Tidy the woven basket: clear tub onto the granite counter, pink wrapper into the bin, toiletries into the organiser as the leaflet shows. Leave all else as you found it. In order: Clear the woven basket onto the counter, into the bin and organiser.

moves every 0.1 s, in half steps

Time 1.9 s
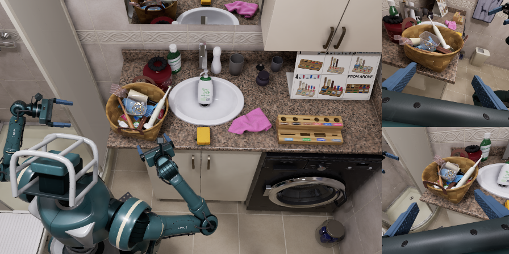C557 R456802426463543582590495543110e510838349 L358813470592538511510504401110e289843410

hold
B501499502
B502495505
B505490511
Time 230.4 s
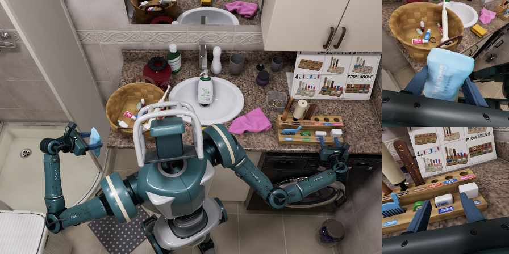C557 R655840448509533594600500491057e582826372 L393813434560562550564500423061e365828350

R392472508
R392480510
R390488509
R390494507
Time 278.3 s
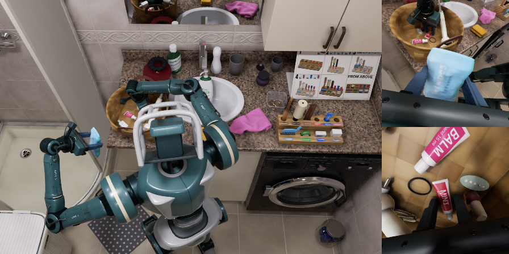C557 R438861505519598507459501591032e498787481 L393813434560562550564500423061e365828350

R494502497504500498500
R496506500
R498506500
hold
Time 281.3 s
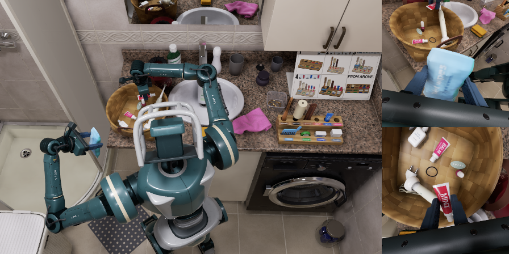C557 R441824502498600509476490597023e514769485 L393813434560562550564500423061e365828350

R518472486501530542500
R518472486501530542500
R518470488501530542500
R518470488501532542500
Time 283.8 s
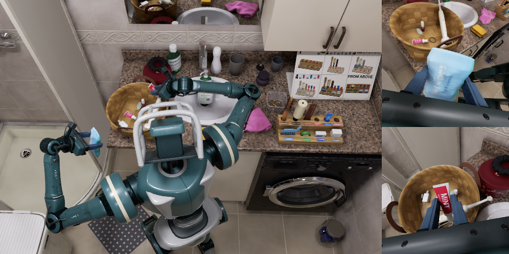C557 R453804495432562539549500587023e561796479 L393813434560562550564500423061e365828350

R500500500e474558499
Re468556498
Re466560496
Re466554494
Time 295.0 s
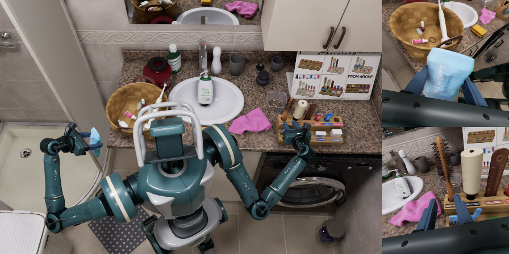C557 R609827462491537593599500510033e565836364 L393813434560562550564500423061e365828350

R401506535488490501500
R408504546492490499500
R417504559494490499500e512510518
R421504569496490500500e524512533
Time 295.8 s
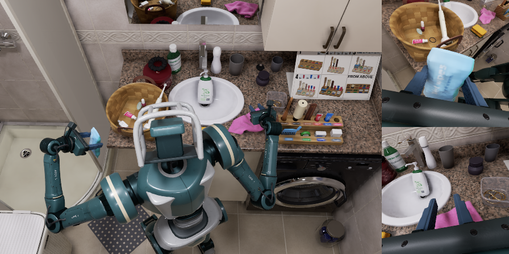C557 R572829490479545587597500523033e572838375 L393813434560562550564500423061e365828350

R421500569496492500500
R420498563496492500500
R413494554496486500500
R404494545494480497500
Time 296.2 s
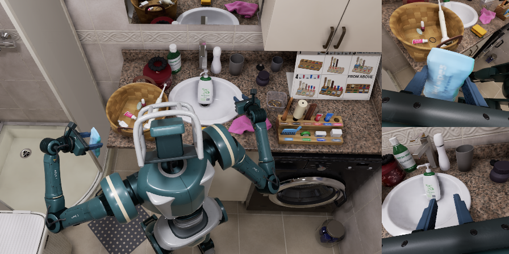C557 R554828503472548583595500532033e579841392 L393813434560562550564500423061e365828350

R399492537494478497500
R396490530494476497500
R393488524494476497500
R389488517494476497500
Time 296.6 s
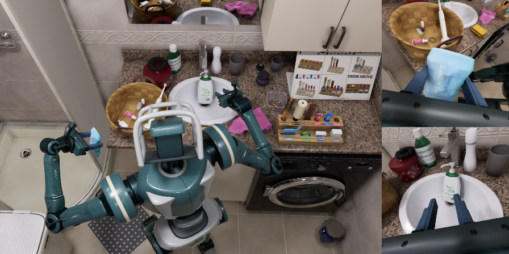C557 R530826509460552575588499547033e585838411 L393813434560562550564500423061e365828350

R390488511496476498500
R389490505494478497500
R387492499494478497500
R390494495492478497500
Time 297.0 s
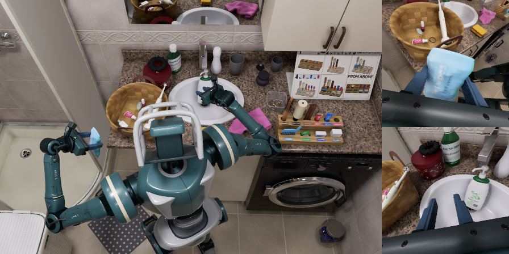C557 R506824510450556566579499561033e586832432 L393813434560562550564500423061e365828350

R402498493489484495500
R412502492487490490500
R417504490485492488500e439490596
R412504492484492486500e407514592
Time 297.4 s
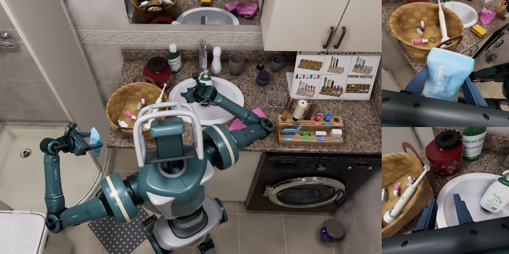C557 R487825508450566556574500567033e578825454 L394813434560562550564500423061e365828350

R404506491484492486500e388518584
R400506492484492486500e379512574
R394506492482490484500e371504568
R394506492482490484500e371494555
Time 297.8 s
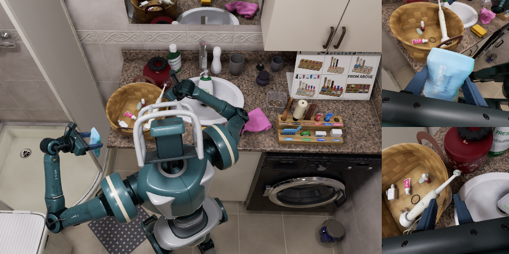C557 R465826506456578544570500571033e552828470 L393813434560562550564500423061e365828350

R392506491482490484500e378480546
R394506492482490484500e388464541
R394506492482492484500e399450537
R394506494482492486500
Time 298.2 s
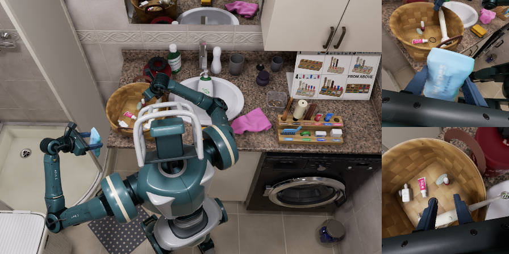C557 R442828504465589530566501575033e527821479 L393813434560562550564500423061e364828350

R394506494482492486500
R396506492480492486500
R402514493482492486500
R426538495487494490500
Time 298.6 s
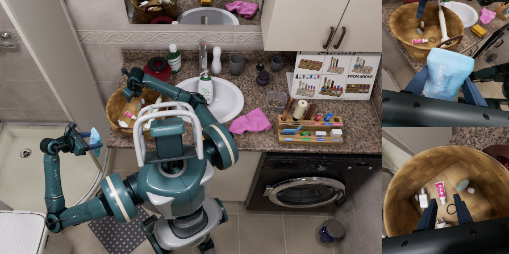C557 R420831503475595515561504579033e503811479 L393813434560562550564500423061e364828350

R456554499493496495500
R482538500
hold
hold
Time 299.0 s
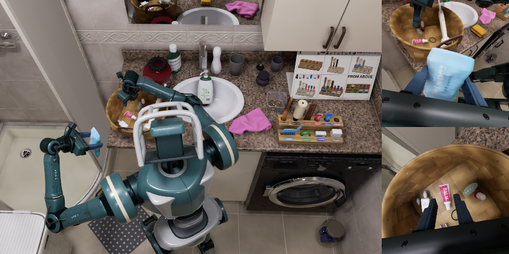C557 R417837502476596513561504579033e497811476 L393813434560562550564500423061e364828350

hold
R496534496486500482505
R493564489476500467500
R493572487479500469500
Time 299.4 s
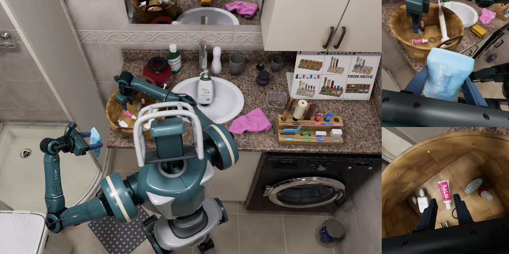C557 R416846501491600502561504579033e491808474 L393813434560562550564500423061e365828350

R495566493488500482500
R498564498
R498558500
R498536500
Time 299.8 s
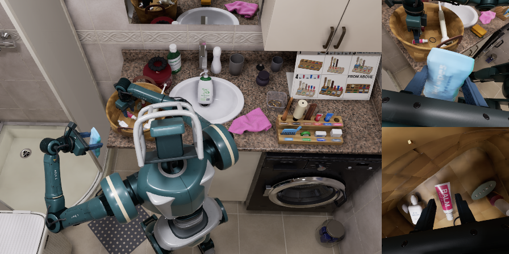C557 R416859500496600499561503579038e486810470 L393813434560562550564500423061e364828350

R498512500
hold
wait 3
R502502500
R502506498502500500500
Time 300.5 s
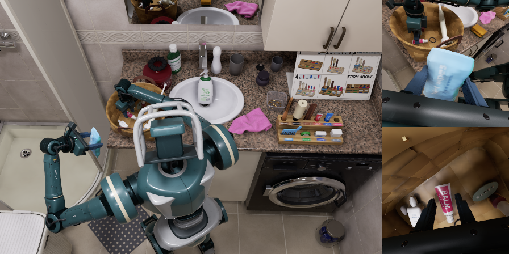C557 R416859500496600499561503579038e486810470 L393813434560562550564500423061e364828350

R502510498504500500500
R502510498504500500500
R502510498504500500500
R502510498504500500500
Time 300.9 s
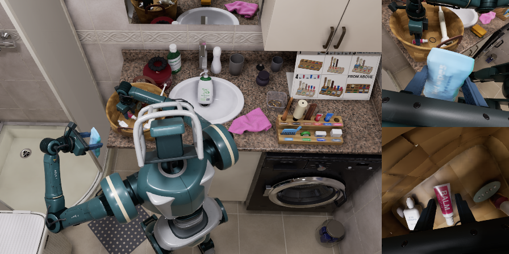C557 R416862500496600502561501579038e488812470 L393813434560562550564500423061e364828350

R502508500504498500500
hold
R500500500500500500500
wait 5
R500500500500500500497
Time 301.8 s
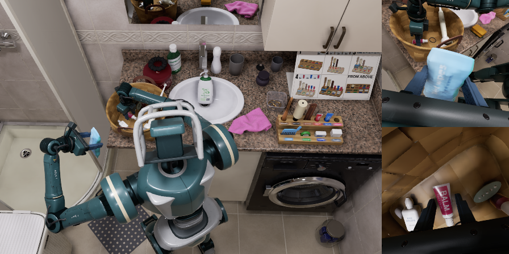C557 R416862500495600503561500579038e488813470 L393813434560562550564500423061e364828350

hold
R500500500500500500497
hold
R500500500500500500497
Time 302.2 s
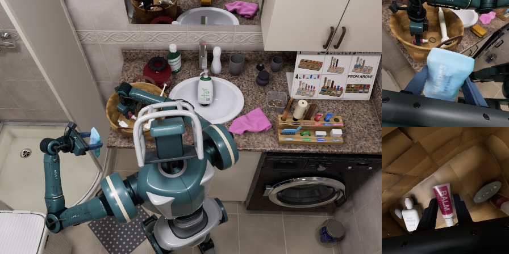C557 R416862500495600503561500579032e488813470 L393813434560562550564500423061e364828350

hold
R500500500500500500497
hold
R500500500500500500497
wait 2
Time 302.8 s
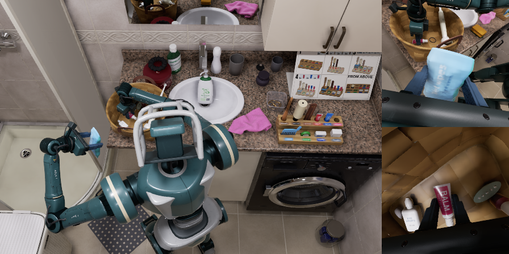C557 R416862500496600504561500579027e488813470 L393813434560562550564500423061e364828350

hold
hold
R500494500500494500500
R500484500500486500500
R502482500500468500500
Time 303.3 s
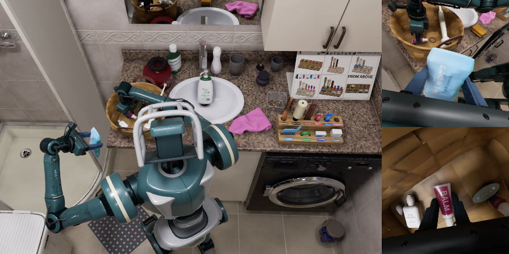C557 R416860500495600503555500584027e488813471 L393813434560562550564500423061e364828350

R504488502500448500500
R504494502502436502500
R504496502502434502500
R504498502500432500500
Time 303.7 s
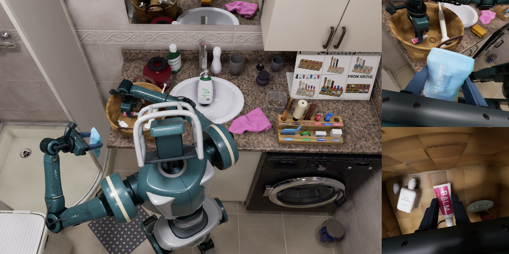C557 R417859500494600501511500599027e490811472 L393813434560562550564500423061e364828350

R504498504500432500500
R504498504500432500500
R503500506500434500500
R503500506500432502500
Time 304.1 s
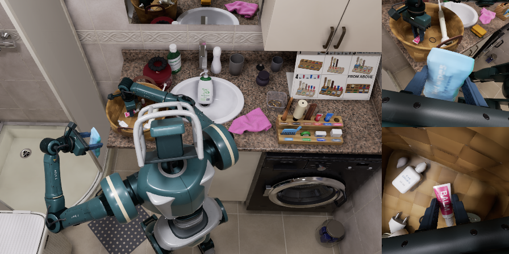C557 R418859501495600497461500592027e490808473 L393813434560562550564500423061e364828350

R503500506502432502500
R503500508502434500500
R503500510502432500500
R503502510500432500500
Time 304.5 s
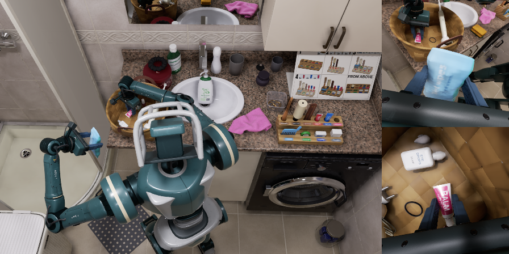C557 R419859503496600496421500561027e488805473 L393813434560562550564500423061e364828350

R503502512500432500500
R503502510502432502500
R503504510502432502500
R503508510500450500500
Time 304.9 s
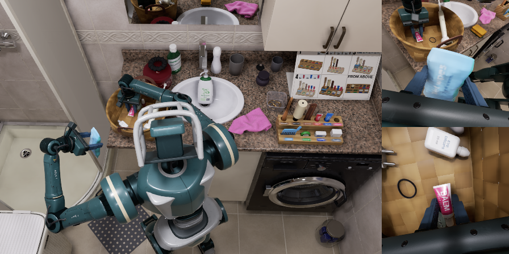C557 R419860506499600495401500516027e486803473 L394813434560562550564500423061e364828350

R500514504500476500500
R498512500
hold
hold
R502500500500502500509
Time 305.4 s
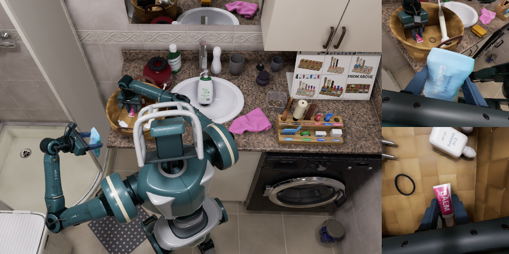C557 R419862506499600494401500511027e484803471 L393813434560562550564500423061e364828350

R502502500500500500500
hold
R498500500
hold
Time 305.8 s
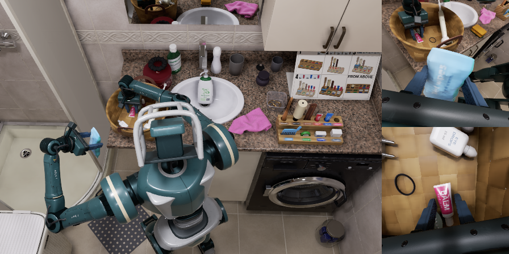C557 R419862506499600494401500511036e484803471 L393813434560562550564500423061e364828350

hold
hold
R502500500508502499500
R502498498523502497500e523522511
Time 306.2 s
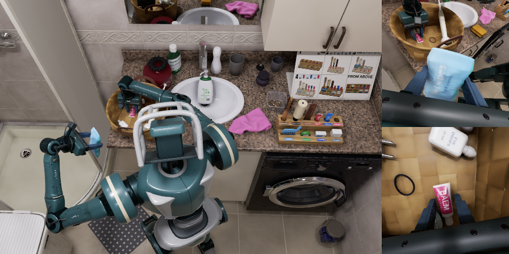C557 R419862506500600499401500511036e485803472 L393813434560562550564500423061e364828350

R502500498531502494500
R500498496533502494500
R500500496531502496500
R500500498525500497500
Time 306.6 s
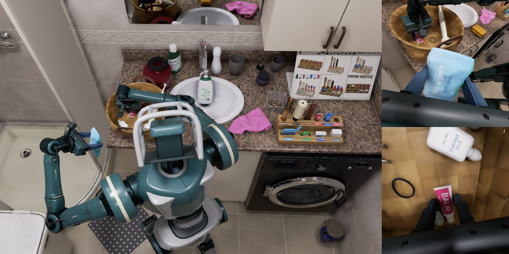C557 R419861505503597522401500513036e490807474 L393813434560562550564500423061e364828350

R500504500514500498500
R500506502
R500506502
R500500500
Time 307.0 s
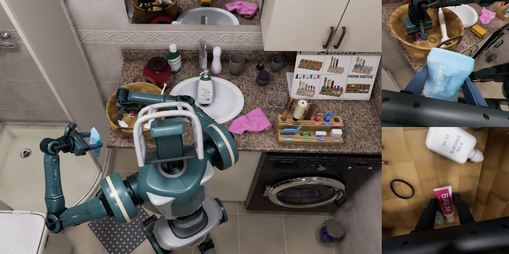C557 R419862506504596527401501513036e490807474 L394813434560562550564500423061e364828350

hold
hold
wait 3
R500500500500500500496
hold
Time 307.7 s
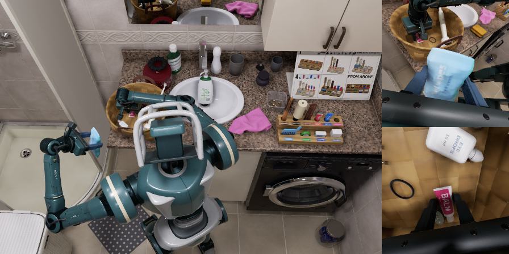C557 R419862506504596526401501512032e490807474 L393813434560562550564500423061e364828350

hold
R500500500500500500496
hold
R500500500500500500496
hold
R500500500500500500496
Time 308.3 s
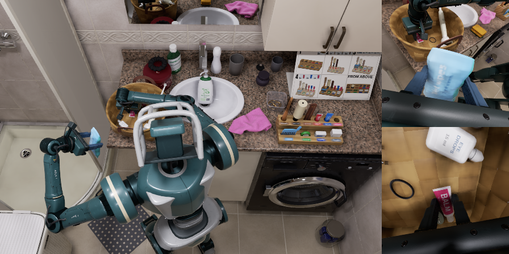C557 R419862506504596526401501512027e490807474 L393813434560562550564500423061e364828350

R500492500
R502472500
R502450502
R502434500
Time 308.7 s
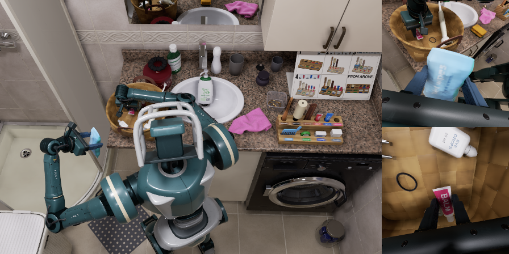C557 R419854506504596526401500513027e491804475 L393813434560562550564500423061e364828350

R502422498500500500500
R502408500
R504404500
R506412497498504502500
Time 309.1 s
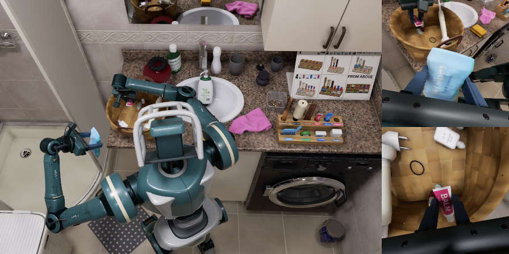C557 R420835506503596526401500513027e491795477 L393813434560562550564500423061e364828350

R513428495495514509500
R519452492492528519500e530500516
R525470491487536527500e546518519
R527482489485540528500e558510523
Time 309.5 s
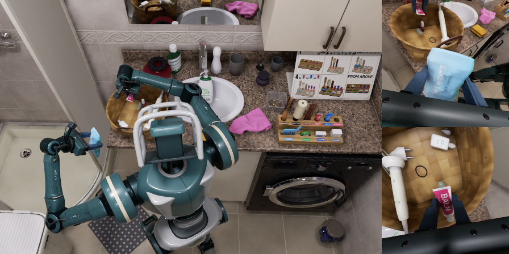C557 R424825504493598519407486534027e497794480 L393813434560562550564500423061e364828350

R528482487485540528500
R526482487487540529500
R526482487485540528500
R527482489485540528500
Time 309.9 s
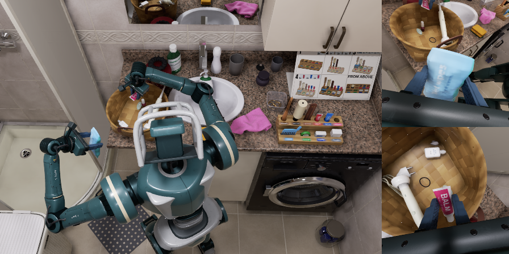C557 R430821501476596513426473562027e510797484 L393813434560562550564500423061e365828350

R527482489485540528500
R527482489485540528500
R525482491487540529500
R525482491487540529500
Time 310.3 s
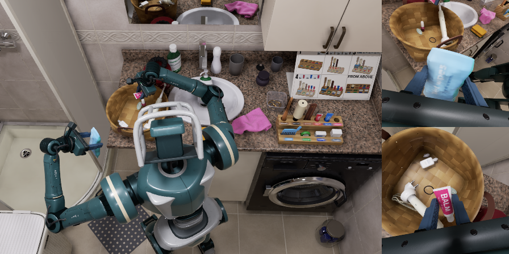C557 R436817499460591513455468583027e521803485 L393813434560562550564500423061e365828350

R527480491485540528500
R527480491485540528500
R527480491485540528500
R527480493487540529500e542532487
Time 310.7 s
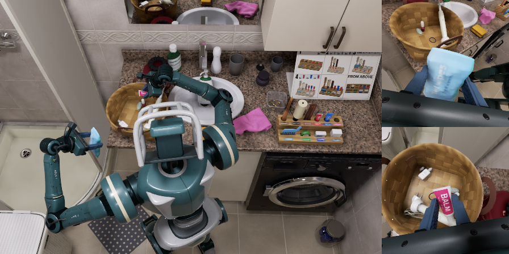C557 R442813497445582518490472595027e532809484 L393813434560562550564500423061e365828350

R527480493487540529500
R529480493485540528500
R529480493485540528500
R529480495485540528500
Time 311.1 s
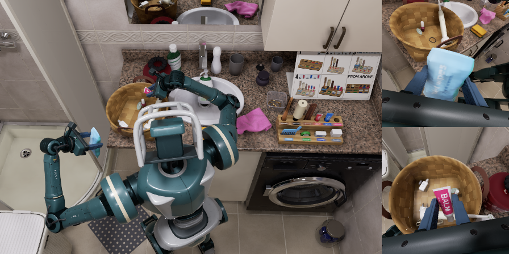C557 R448808496435571528524484596027e541815481 L393813434560562550564500423061e364828350

R529480495487540529500
R531480494487542529500
R525484495487534525500
R512492497
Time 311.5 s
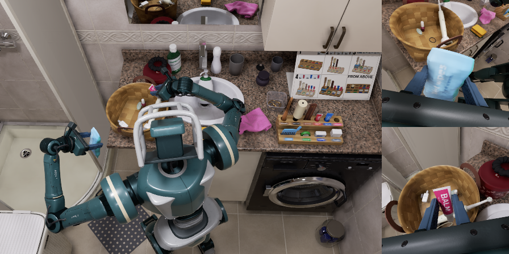C557 R454804495431561539550500587027e548819477 L394813434560562550564500423061e364828350

hold
R500502500500500500500
R500500500
R519508506502504500500
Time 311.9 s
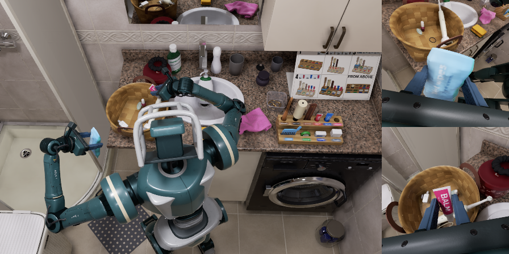C557 R454804495431561540550500587027e548820477 L393813434560562550564500423061e364828350

R558522517502514502500
R592534527502520502500
R601538530502520502500
R597538529502520502500e609488428
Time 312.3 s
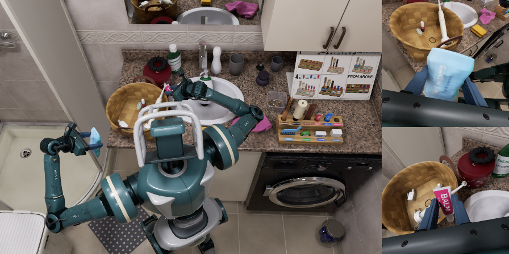C557 R473812501436559550562500579027e568820467 L394813434560562550564500423061e364828350

R586534526502520502500e597478431
R578530525502518502500e588456436
R572526520502516502500e568474435
R573522517502514502500e536524430
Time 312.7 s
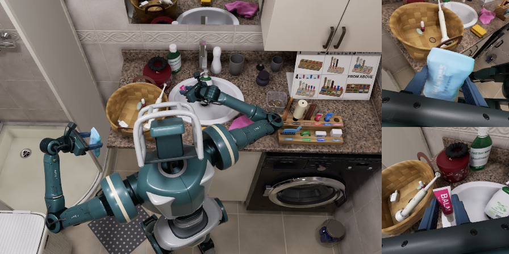C557 R490817506442557558571500571027e586814453 L393813434560562550564500423061e365828350

R575524517502514502500e515558425
R587526516504518500500e508564414
R603526514504522500500e505562402
R614524507504524502500e501558391
